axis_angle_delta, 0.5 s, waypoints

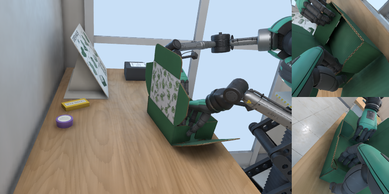R 533 -10 60, 0 13 -99, -25 96 13, 52, tips 15 13 124, 21 81 125, 4 81 125, -12 81 122, -28 83 110. L 526 216 42, 34 12 -93, -34 94 -1, 0, tips 15 -39 124, 22 -51 126, 3 -50 125, -13 -48 120, -28 -47 109. Base. Camera 687 891 454, -2 -91 -41, -100 -2 8

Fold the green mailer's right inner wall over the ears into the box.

right position: 0.3 0.5 -0.1; rotation: -0.70 0.18 0.69 5.0; gripper: 4.5; thumb: 0.0 0.5 0.0; index: 0.0 -0.5 0.0; middle: 0.1 0.0 0.0; ring: 0.0 -0.5 0.0; little: 0.0 -0.4 0.0
left position: 0.0 0.1 -0.5; rotation: -0.08 0.89 0.46 0.5; thumb: 0.5 -2.8 -1.3; index: -0.3 1.7 -0.8; middle: 0.1 0.9 -0.5; ring: 0.1 0.5 -0.2; little: 0.1 0.1 -0.1
base: 0.0 0.0 0.0
